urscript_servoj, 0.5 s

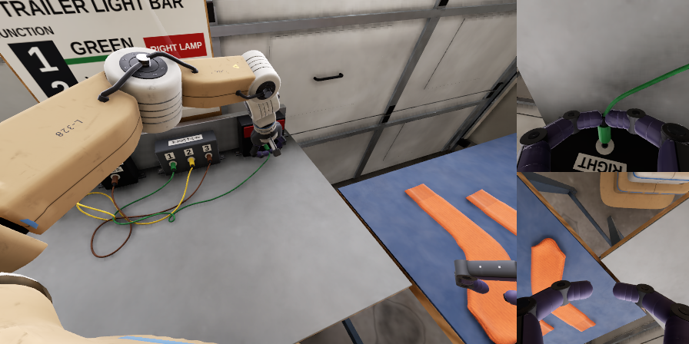R joints 131 37 -85 144 -83 31 109, 283 -222 180, 17 0 -99, 0 100 0, 20, tips 0 -18 130, 0 18 130. L joints 100 6 -110 49 -64 3 88, 609 179 37, 36 0 -93, -63 74 -25, 1, tips 0 10 130, 0 -8 130. Torso joints 407. Base. Head 21 45. Camera 107 28 478, 66 25 -71, 36 -93 0
servoj([2.2950, 0.6415, -1.4913, 2.5052, -1.4556, 0.5383, 1.9098]) # right
rq_move(216) # right
set_thumb([0.000, -0.018, 0.130]) # right
set_index([0.000, 0.018, 0.130]) # right
servoj([1.7473, 0.1053, -1.9202, 0.8516, -1.1212, 0.0509, 1.5445]) # left
rq_move(252) # left
set_thumb([0.000, 0.010, 0.130]) # left
set_index([0.000, -0.008, 0.130]) # left
set_torso([0.407])
set_base([0.000, 0.000, 0.0000])
set_head([0.3635, 0.7878])

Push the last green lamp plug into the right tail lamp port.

servoj([2.2943, 0.6409, -1.4923, 2.5034, -1.4561, 0.5374, 1.9083]) # right
rq_move(215) # right
servoj([1.7395, 0.0728, -1.9543, 0.7310, -1.1052, 0.1143, 1.4771]) # left
rq_move(255) # left
set_thumb([0.000, 0.001, 0.124]) # left
set_index([0.000, 0.006, 0.122]) # left
set_base([0.000, 0.000, 0.0002])
